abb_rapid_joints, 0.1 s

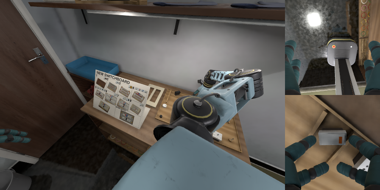R joints 84 118 -123 55 -63 61 -118, 27 -757 50, 0 0 -100, -68 -73 0, 51, tips 19 -33 131, 19 34 131, -19 14 109, -19 -13 109. L joints 118 30 -115 84 -65 83 -42, 522 141 271, 0 0 -100, 0 -100 0, 112, tips 19 66 131, 19 -66 131, -19 -66 131, -19 66 131. Torso joints 701. Base. Head -54 46. Camera 99 -68 623, 41 -57 -72, -81 -58 0
T_ROB_R: MoveAbsJ [83.7,118.2,-123.0,55.0,-62.7,61.0,-118.5], vmax, fine, tool0;
T_ROB_R: g_MoveTo 51.1;
T_ROB_R: Set_thumb [18.9,-33.5,131.0];
T_ROB_R: Set_index [18.6,33.8,131.2];
T_ROB_R: Set_middle [-18.6,13.9,108.7];
T_ROB_R: Set_ring [-18.6,-13.3,109.0];
T_ROB_L: MoveAbsJ [117.7,29.7,-114.6,84.0,-65.1,83.3,-42.5], vmax, fine, tool0;
T_ROB_L: g_MoveTo 111.7;
T_ROB_L: Set_thumb [18.6,66.1,131.0];
T_ROB_L: Set_index [18.6,-66.1,131.0];
T_ROB_L: Set_middle [-18.6,-66.1,131.0];
T_ROB_L: Set_ring [-18.6,66.1,131.0];
Set_torso [701.5];
Set_base [0.0,0.0,0.0];
Set_head [-54.4,45.8];

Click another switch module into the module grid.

T_ROB_R: MoveAbsJ [85.2,117.5,-125.2,53.9,-62.1,60.3,-119.0], vmax, fine, tool0;
T_ROB_R: g_MoveTo 51.6;
T_ROB_R: Set_thumb [18.9,-33.7,131.0];
T_ROB_R: Set_index [18.6,34.0,131.2];
T_ROB_R: Set_middle [-18.6,14.0,108.6];
Set_base [0.2,0.1,0.0];
Set_head [-54.2,45.8];
